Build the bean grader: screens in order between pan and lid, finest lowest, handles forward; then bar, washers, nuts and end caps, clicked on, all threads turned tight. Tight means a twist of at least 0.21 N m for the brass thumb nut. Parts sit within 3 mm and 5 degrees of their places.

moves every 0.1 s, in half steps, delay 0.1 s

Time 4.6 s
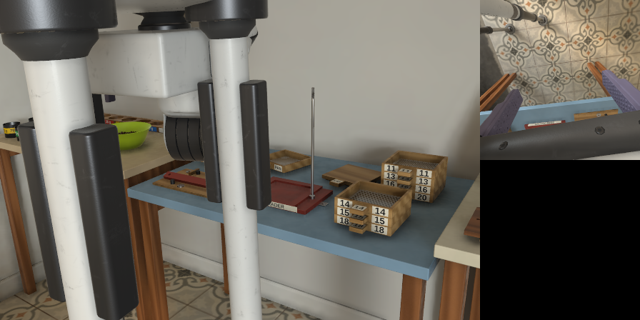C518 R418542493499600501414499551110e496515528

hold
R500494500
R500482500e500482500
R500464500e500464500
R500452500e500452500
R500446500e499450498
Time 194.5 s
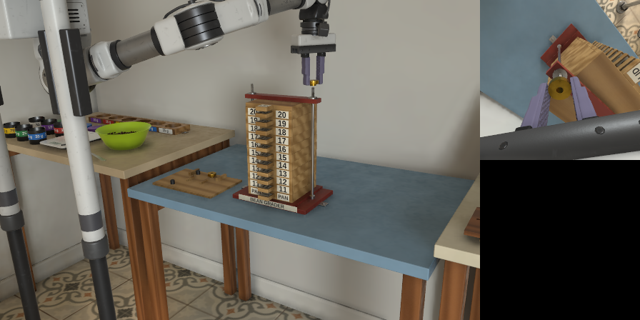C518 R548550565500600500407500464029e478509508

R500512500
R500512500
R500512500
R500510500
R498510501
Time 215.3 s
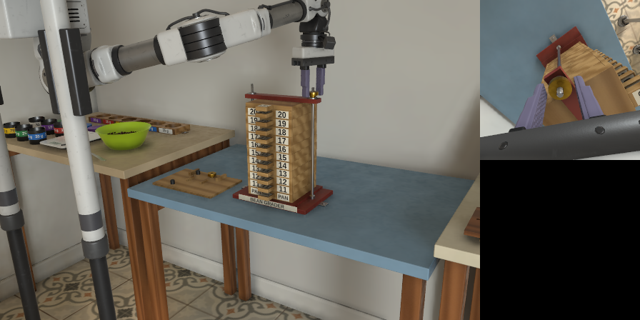C518 R548557564500600500428500431038e479516507

R501500502501390502500e501504502
R500500500501396502500
R500500500501432502500
R500500500500474500500
hold
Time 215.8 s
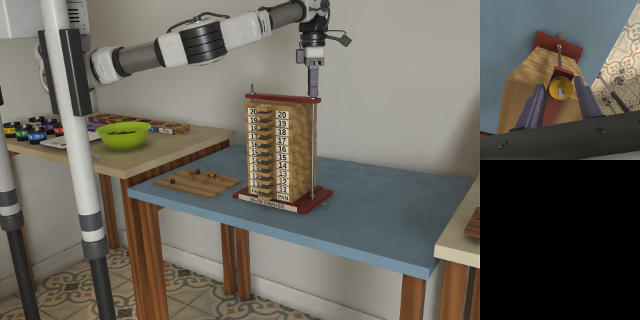C518 R548557564500600500500500400038e479517507

R500500500500500500461
hold
hold
hold
hold
hold
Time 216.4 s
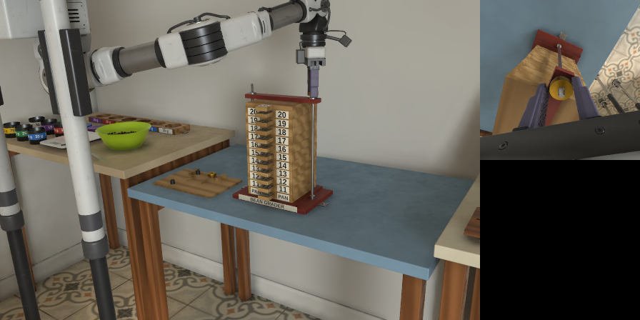C518 R548557564500600500500500400027e479517507

hold
hold
R499500503499544498500e497494497
R499500503499590498500
R499500503499610498500e498492501
R499500503499612498500
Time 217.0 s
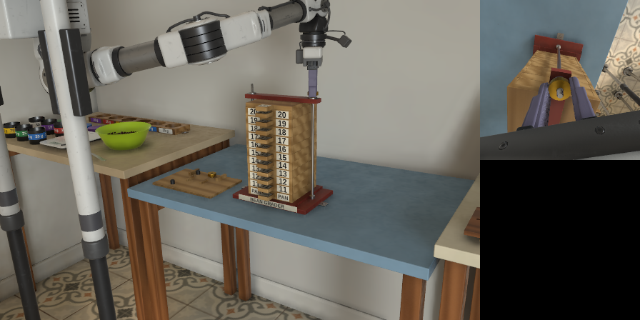C518 R548557564500600500460500408027e479516507

R501500502499612498500e498490501
R499500503499610498500
R499500503499610498500e497490499
R499500503499612498500
R499500503499612498500e498490501
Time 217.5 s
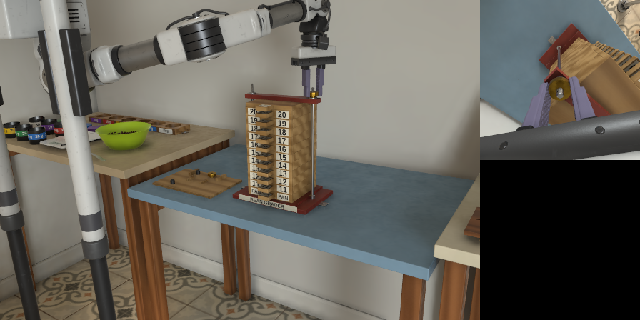C518 R548557564500600500401500484027e479514507

R499500503499612498500
R499500503499610498500
R499500503497610499500e496490499
R498500501497612497500
R498500501497612497500e496486499
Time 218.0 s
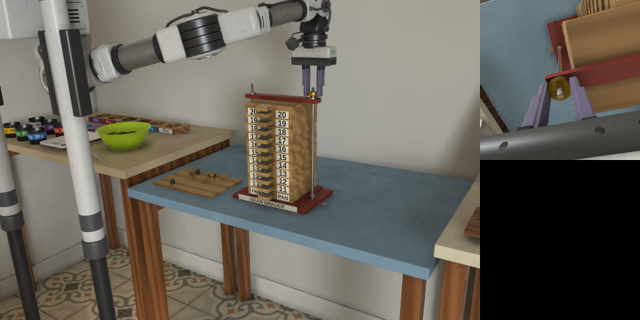C518 R548557564500600500434500575027e478512507

R498500501499610498500
R499500503499610498500e496486501
R499500503497612499500
R499500503497612499500e494484502
R499500503497610499500
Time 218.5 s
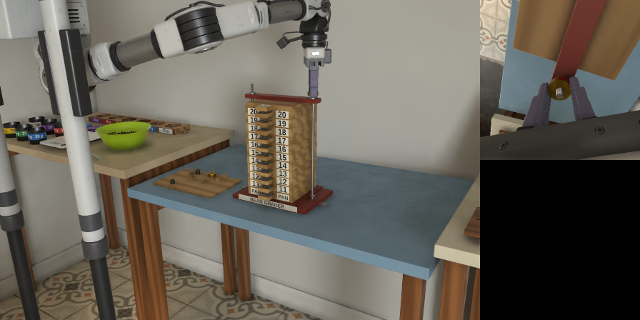C518 R548557564500600500528500596027e478509507

R499500503497610499500
R499500503497612499500e498488505
R499500503499612498500
R499500503499610498500e495480504
R499500503499610498500
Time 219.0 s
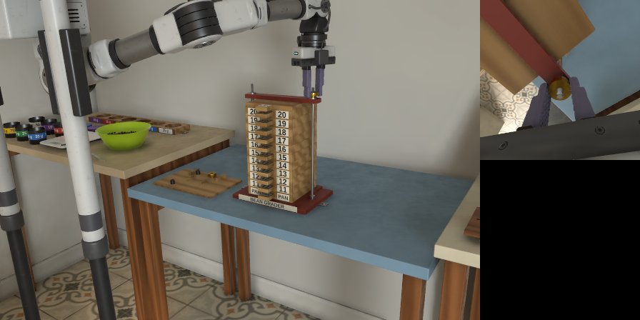C518 R548557564500600500596500528027e477506508

R499500503497612499500
R499500503497604499515e492484503
R499500503499566498500
R499500503499526498500
R500500500500496500500
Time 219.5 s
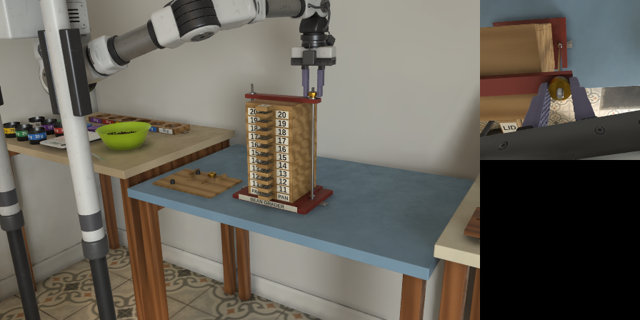C518 R548557564500600500588500452027e476503508

hold
hold
hold
hold
hold
R500496500
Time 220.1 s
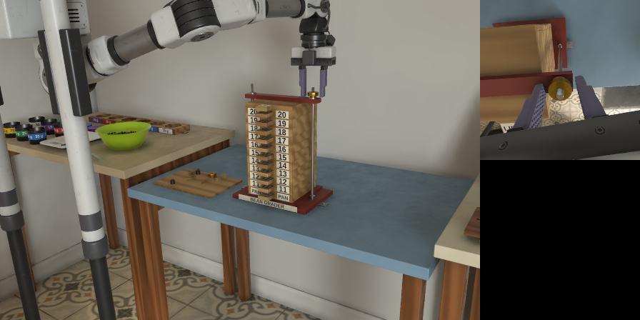C518 R548557564500600500589500455042e476504508

R500478500
R500460500
R499452503500496500500
R494454506500488500500
R481450517500478500500
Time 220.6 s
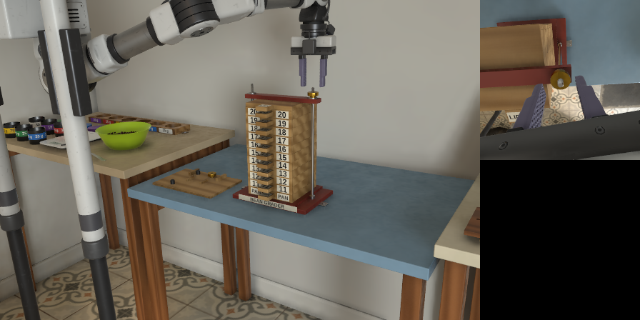C518 R547548565500600500591500458042e475501510

R466446529500470500504
R450452543501464502500
R438464552501462502500e495492498
R434482558500462500500e497496497
R432498558500462500500e497496499
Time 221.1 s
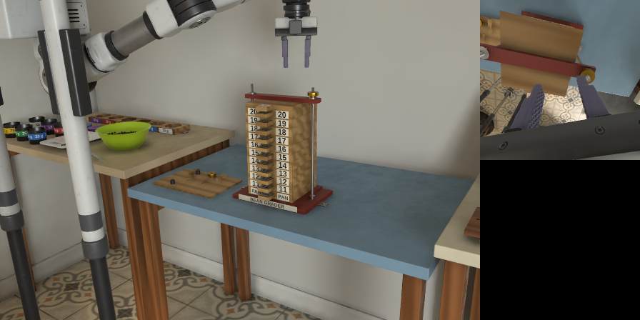C518 R534538576500600500599500489046e473497510

R430510561501462502500e501498502
R428518560501462502500e504504505
R432526558501462502500e507510508
R435534555501462502500e508512510
R438540552501462502500
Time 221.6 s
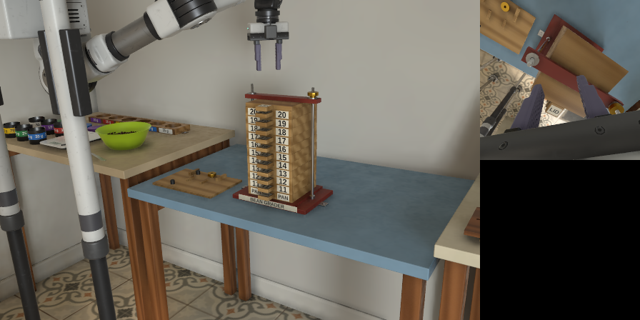C518 R515543592500600500597500523046e474498511

R439548549500462500500
R440552547500462500500
R443556544501464502500e514526516
R445560541501462502500e513524519
R448564538500462500500e514528521
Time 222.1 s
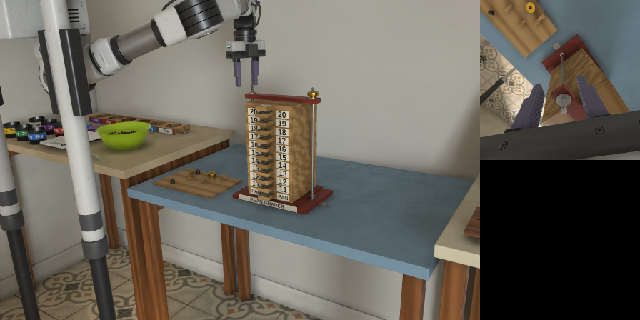C518 R501555603500600500585500552046e477503515

R450568537501462502500e516536520
R451570536501462502500e515536524
R453572534501462502500e514534527
R454576531500462500500
R455576529502462499500
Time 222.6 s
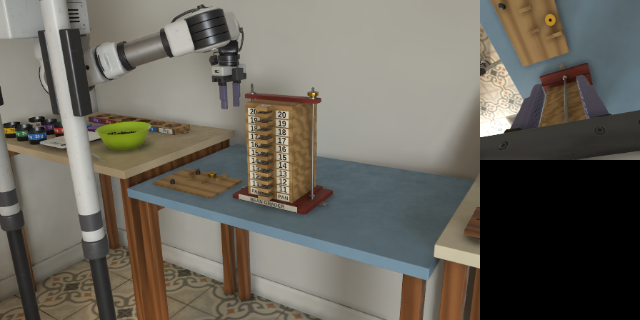C518 R487576613500600499559501580046e482513522

R455578529502462499500
R459580527501462502500
R461582527501462502500e508540533
R466582523500462500500
R469582520500462500500
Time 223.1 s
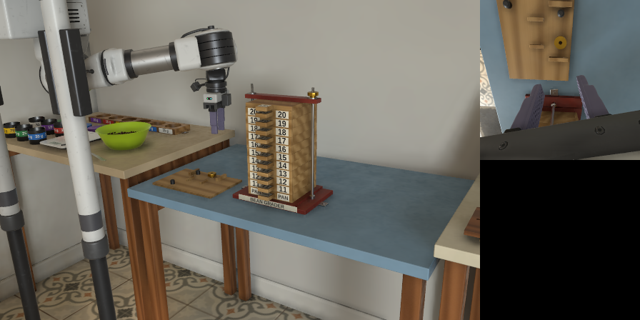C518 R477597620500600500528500596046e484525531

R472584516500462500500
R478584514502462499500
R484580510502466499500e501536521
R489572506501470502500e499532520
R494556502500478500500e498528513
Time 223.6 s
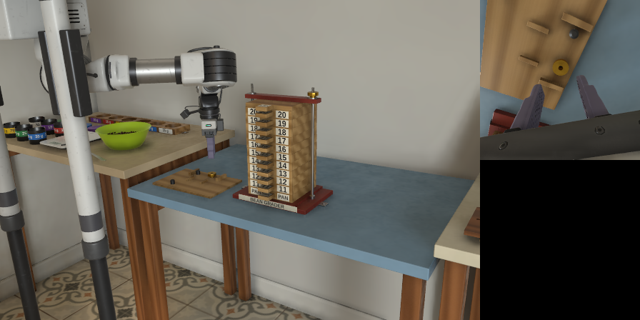C518 R471619623500600500496500600046e485536537

R498540501500486500500e499518509
R500520500e499508504
R500506500e500502500
Re500500500
hold
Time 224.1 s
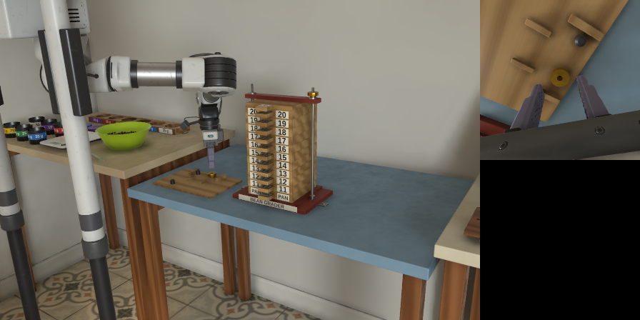C518 R471624624500600500490500599046e485538538

R502500499
R502512499
R500528500
R500536500
R500534500502500499500
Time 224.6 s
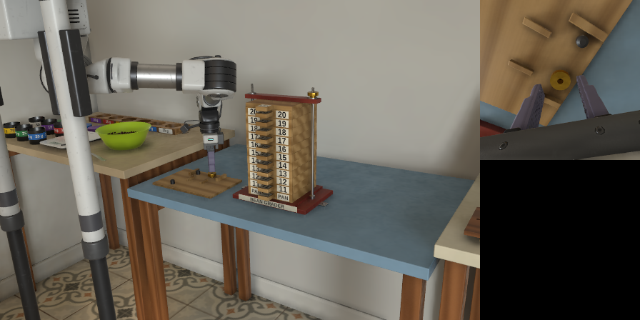C518 R471629624500600500490500600046e484542538

R500526500
R500518500
hold
hold
R500500500500500500460
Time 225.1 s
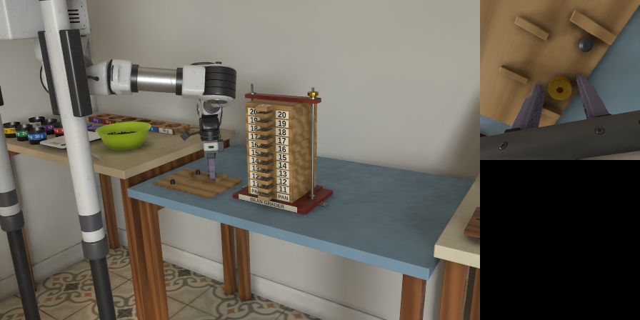C518 R471633624500600500490500599046e484544538

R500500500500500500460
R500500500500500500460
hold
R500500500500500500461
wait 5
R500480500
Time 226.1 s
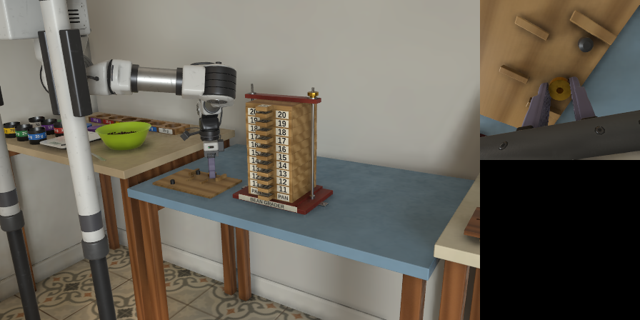C518 R471633624500600500490500599027e484544538

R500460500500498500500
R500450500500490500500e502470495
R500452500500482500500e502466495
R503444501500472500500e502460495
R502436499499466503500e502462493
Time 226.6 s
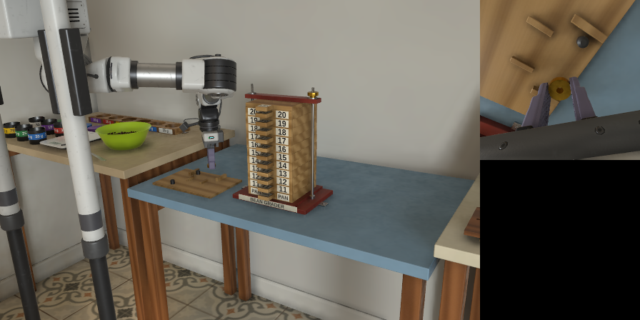C518 R471623624500600501481499598028e485537537

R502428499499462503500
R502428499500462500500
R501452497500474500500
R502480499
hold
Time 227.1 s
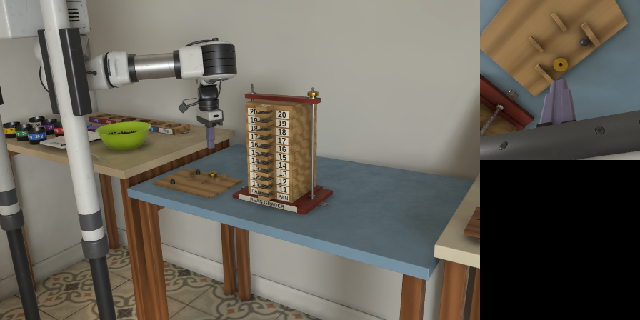C518 R472607623500600500454500589000e485530535

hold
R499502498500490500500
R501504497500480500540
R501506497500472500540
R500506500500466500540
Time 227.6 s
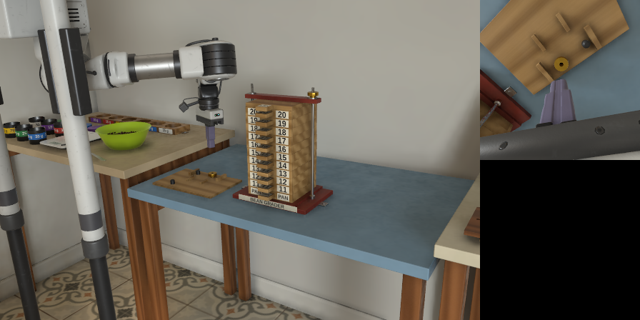C518 R472608623500600500446500584000e485530535

R500504500500464500540
R500502500500464500500e500498500
R501502497500464500500
R499502498501462502500
R500504500501464502500
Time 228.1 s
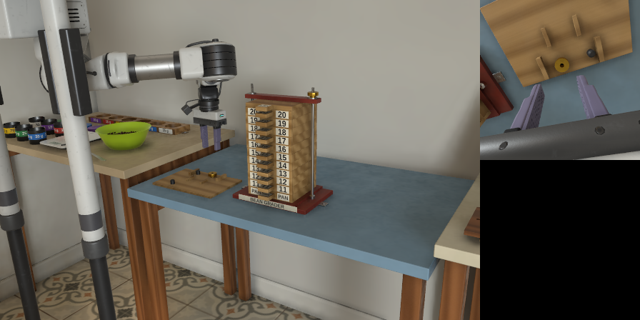C518 R472608623500600500424500564046e485531535

R500504500500464500500e500494500
R500504500500464500500
R500504500500464500500
R500504500500464500500
R500506500500464500500
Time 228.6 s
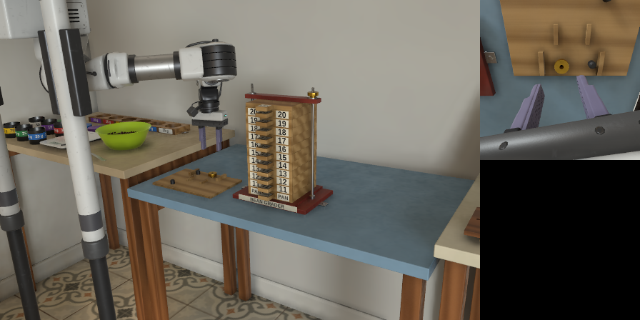C518 R472610623500600500405500532046e485531535

R500506500500464500500
R500506500500464500500
R500506500500464500500e499496504
R500508500500464500500
R501510502500464500500
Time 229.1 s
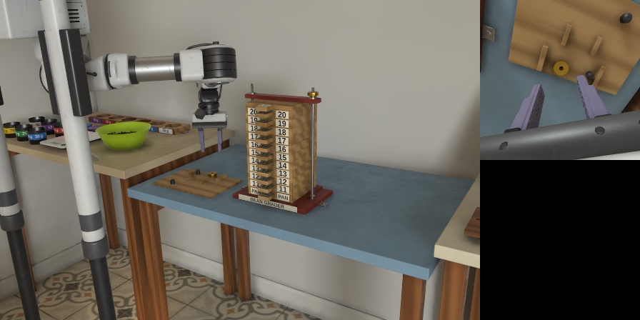C518 R472611623500600500400500499046e485531535

R501510502500464500500
R501512502500464500500
R499516504501464502500
R499530504501464502500e501510510
R499542504500468500500
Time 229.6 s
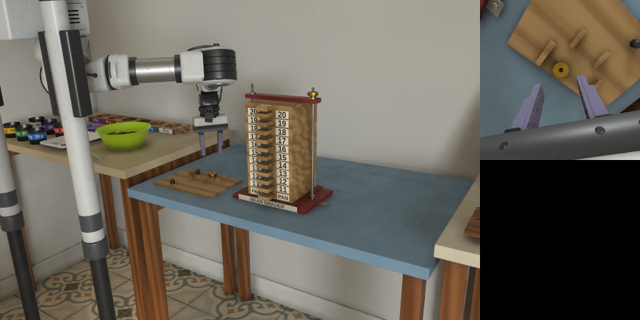C518 R472614623500600500405500470046e485534536

R501546502500478500500
R498544501500490500500
R500526500
hold
R502500499500500500500
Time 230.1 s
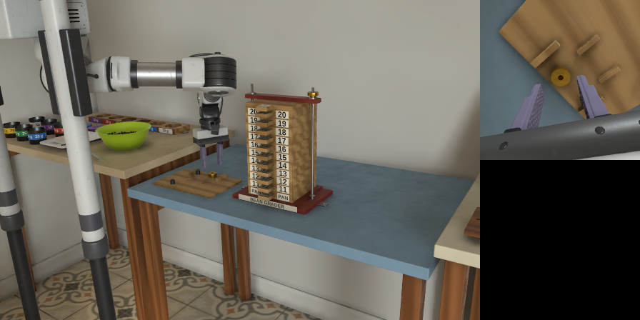C518 R472624624500600500411500454046e485539538

hold
R500500500
R498502501
R498512501
R497526499
R497534499
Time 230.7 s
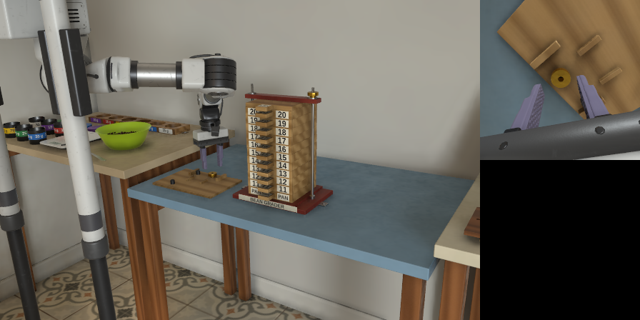C518 R472627624500600500411500454046e484540538

R498534501
R500526500
R500516500
R500508500
R500502500
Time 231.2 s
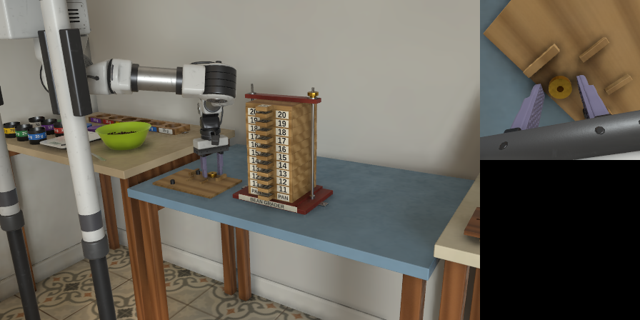C518 R471633624500600500411500454046e484544539

hold
R500498500499500498460
R500500500499500498460
R500500500500500500460
hold
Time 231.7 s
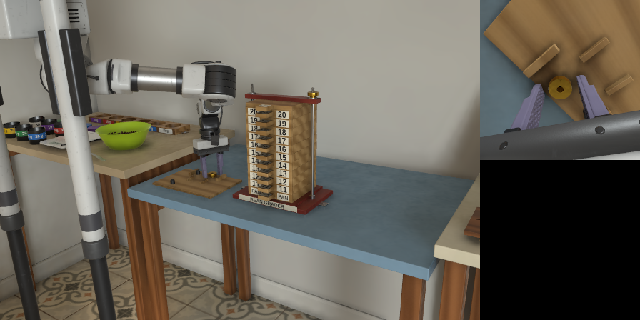C518 R471633624500600500411500454040e484544539

R500500500500500500460
hold
hold
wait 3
R500480500e502480499
R500456500
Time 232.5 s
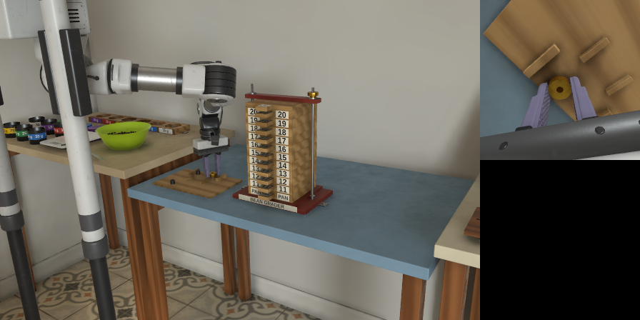C518 R471633624500600500411500454028e484542539

R503438497500496500500
R508430493500492500500
R515414488500490500500
R520400484501488502500e500440470
R523392481499488503500
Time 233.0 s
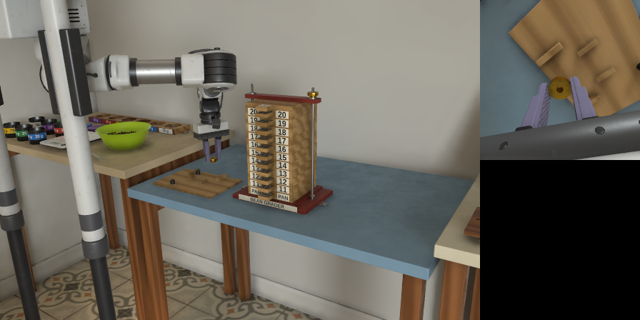C518 R473614622501600500414501449028e485531533

R524392479498488501500
R526394478500488500500e493446469
R528394477500488500500e490444467
R528394477500488500500e489448470
R528394477500488500500e488454472
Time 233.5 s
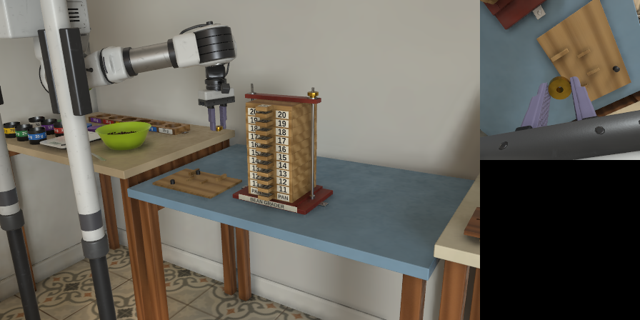C518 R480585616500600500420500440028e483516525

R530394477500486500500e487454475
R531396474498486501500e486456478
R534396471498488501500e486460478
R535400468500488500500e484462480
R542404464500486500500e484468474
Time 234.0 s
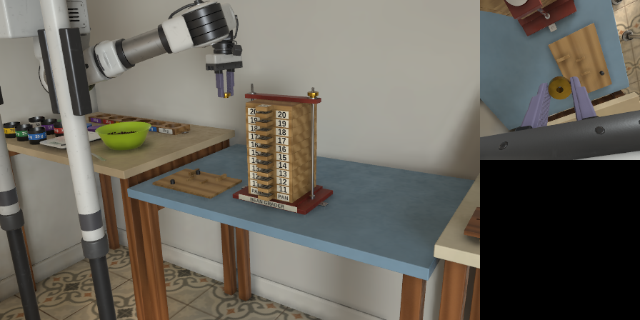C518 R487560610500600500427500431028e480507519

R549412459500484500500e486472478
R559432451500486500500e489482474
R564458447500486500500e492496473
R559496451500488500500e497510473
R546528462498490501500e501520478
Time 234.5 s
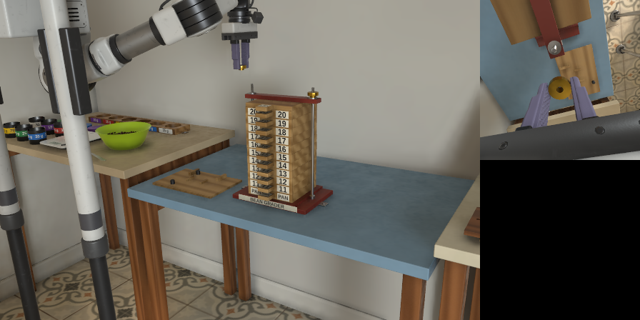C518 R502540597500600500438500421028e476502511

R525540480
R509536495500498500500
R500522500
hold
hold
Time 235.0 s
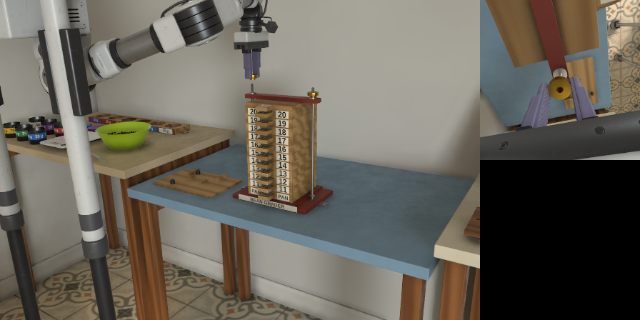C518 R507547593500600500441500419028e477506509

R500500500
hold
R500504500
R498508501
R496512501
R498512501
R500512500
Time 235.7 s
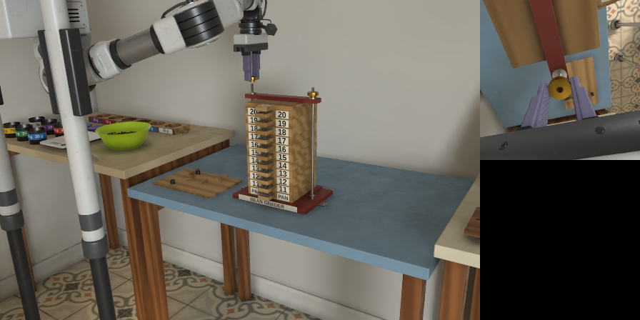C518 R507549593500600500441500419028e477507509

R500512500
R498512501
R500510500
R500510500
R500512500
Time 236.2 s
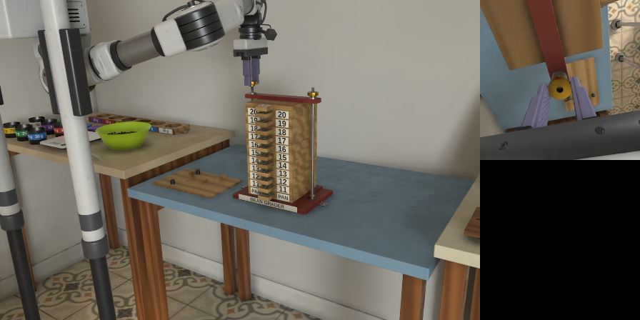C518 R507552593500600500441500419028e478509508

R500512500e499498498
R500512500
R500510500
R500512500
R500512500
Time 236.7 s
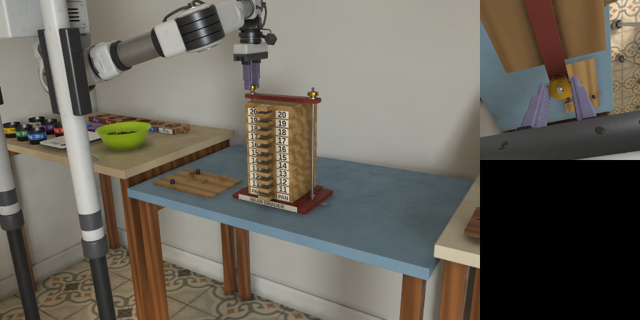C518 R507556594500600500441500419028e478510508

R500500500
hold
hold
hold
hold
hold
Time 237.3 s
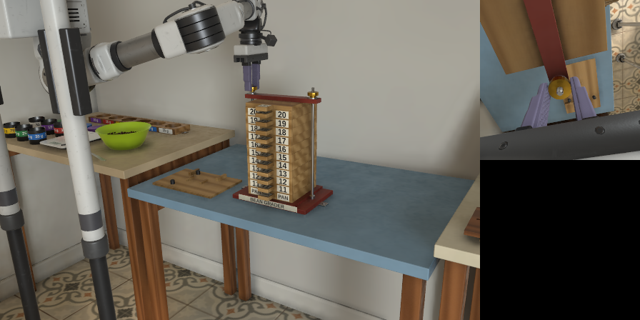C518 R507556593500600500441500419028e478510508

R500500500500544500500
R500500500499590498500e494480500
R500500500499612498500
R500500500499612498500e489468500
R500500500499612498500
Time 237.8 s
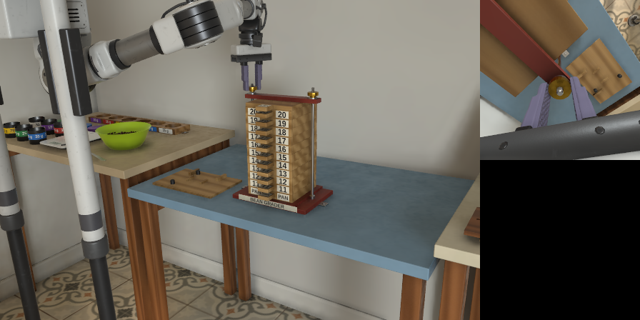C518 R507556594500600500402500478028e477506508

R499500498499612498500
R497500499499612498500e500498500
R497500499497612499500
R497500499497612499500e501500502
R497500499499612498500
